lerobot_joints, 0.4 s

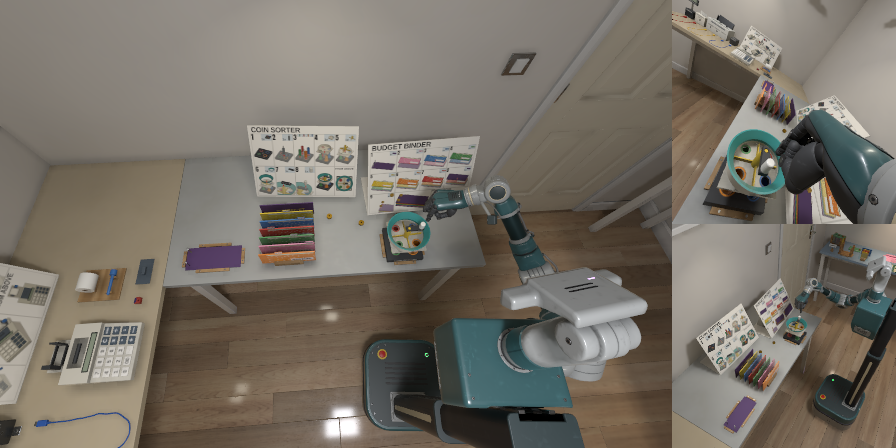R joints 42 22 -30 99 85 -84 -35, 490 42 220, -9 33 -94, 7 94 33, 0, tips 21 44 80, 17 49 125, 6 44 74, -10 40 66, -22 38 59. Torso joints 711. Base. Camera -11 359 1151, 45 0 -89, 1 -100 1
{"j1.pos": 42.1, "j2.pos": 21.5, "j3.pos": -30.1, "j4.pos": 99.3, "j5.pos": 85.4, "j6.pos": -83.6, "j7.pos": -35.3, "grip.pos": 0, "thumb_x.pos": 20.9, "thumb_y.pos": 44.3, "thumb_z.pos": 80.2, "index_x.pos": 17.5, "index_y.pos": 48.6, "index_z.pos": 124.7, "middle_x.pos": 6.0, "middle_y.pos": 43.7, "middle_z.pos": 74.0, "ring_x.pos": -9.7, "ring_y.pos": 40.2, "ring_z.pos": 65.9, "little_x.pos": -22.4, "little_y.pos": 38.4, "little_z.pos": 59.3, "t1.pos": 710.6, "forward.pos": 0.0, "left.pos": 0.0, "turn_left.pos": 0.0}

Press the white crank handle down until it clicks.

{"j1.pos": 48.0, "j2.pos": 22.7, "j3.pos": -30.2, "j4.pos": 100.3, "j5.pos": 94.4, "j6.pos": -94.6, "j7.pos": -20.0, "grip.pos": 0, "thumb_x.pos": 21.1, "thumb_y.pos": 43.7, "thumb_z.pos": 80.6, "index_x.pos": 17.6, "index_y.pos": 48.6, "index_z.pos": 124.7, "middle_x.pos": 6.0, "middle_y.pos": 43.9, "middle_z.pos": 73.9, "ring_x.pos": -9.6, "ring_y.pos": 40.2, "ring_z.pos": 65.8, "little_x.pos": -22.4, "little_y.pos": 38.4, "little_z.pos": 59.2, "t1.pos": 710.7, "forward.pos": 0.0, "left.pos": -0.1, "turn_left.pos": 0.0}
